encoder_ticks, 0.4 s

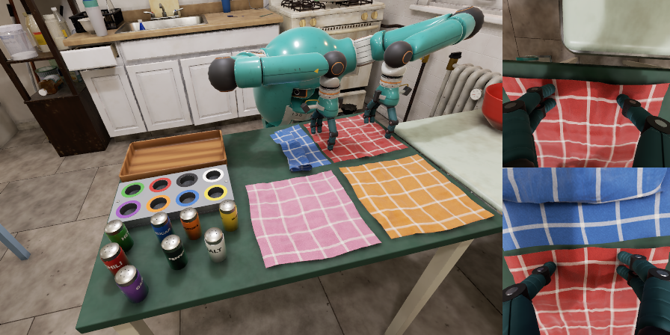R joints 134 59 -78 115 105 -90 -95, 452 -72 16, -1 0 -100, -100 -1 1, 90, tips 0 -54 145, 12 53 146, -12 53 146. L joints 145 72 -94 122 -71 80 79, 446 130 17, 1 -1 -100, 100 1 1, 90, tips 0 54 145, 12 -53 146, -12 -53 147. Torso joints 223. Base. Camera 1133 -426 480, -78 12 -61, 20 98 -6
3569,2725,1163,3362,3238,1028,971,90,0,-54,145,12,53,146,-12,53,146,3699,2863,983,3440,1235,2962,2944,90,0,54,145,12,-53,146,-12,-53,147,223,0,0,2048

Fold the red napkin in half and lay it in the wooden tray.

3568,2724,1162,3363,3234,1030,973,59,0,-40,145,12,35,146,-12,34,146,3697,2864,982,3444,1229,2957,2949,60,0,39,145,12,-37,146,-12,-37,146,223,0,0,2048
